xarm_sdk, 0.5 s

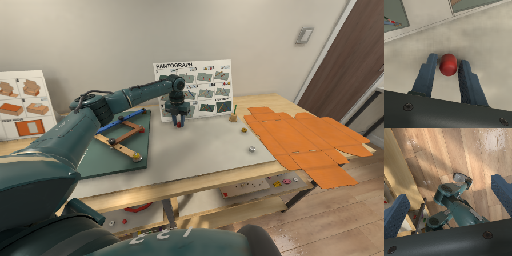R 248 -431 112, 0 0 -100, -84 -55 0, 110. L 564 306 30, 0 0 -100, 9 -100 0, 30. Base. Camera 108 34 424, 72 31 -63, 40 -92 0
right.set_servo_cartesian([247.5, -430.7, 111.8, -179.9, 0.1, -56.8])
right.set_gripper_position(850)
left.set_servo_cartesian([563.6, 306.3, 30.4, -179.8, 0.1, 5.3])
left.set_gripper_position(229)
base.move(0.0, 0.0, 0.0)

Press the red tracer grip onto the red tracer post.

right.set_servo_cartesian([247.4, -430.7, 112.1, -179.9, 0.1, -56.8])
left.set_servo_cartesian([563.7, 306.4, 30.3, -179.8, 0.1, 5.3])
left.set_gripper_position(82)
base.move(0.0, 0.1, 0.0)
